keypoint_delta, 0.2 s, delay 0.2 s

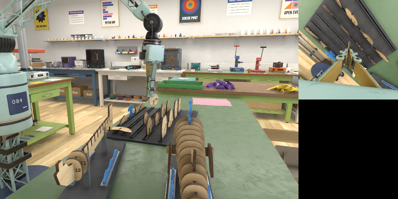R 2 193 1025, -5 100 2, 37 4 -93, 4. Camera 363, 0 22 98, 100 0 0

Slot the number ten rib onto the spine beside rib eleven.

R480490402507501496476499504
